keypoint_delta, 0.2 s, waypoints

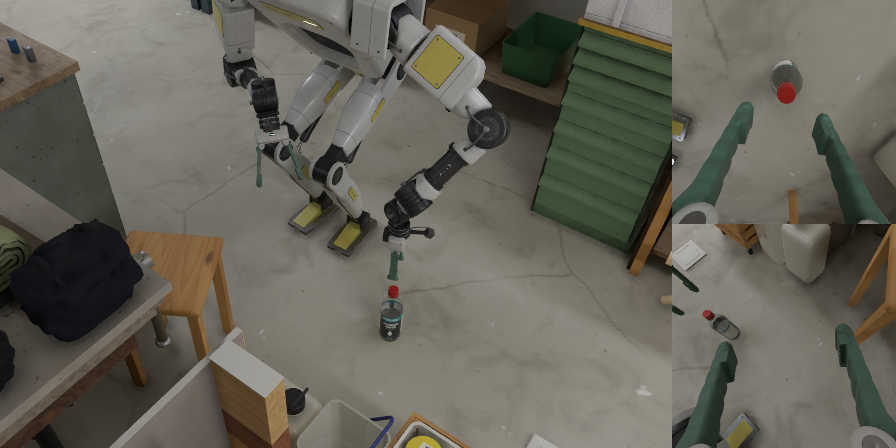R -175 1356 1559, 18 73 -66, -97 0 -26, 115. L 186 1567 1391, 0 100 1, -25 1 -97, 71. Camera 1923, 0 70 71, 100 0 0

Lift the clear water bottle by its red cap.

R500520500500500499500500500 L500520499500499499499501499
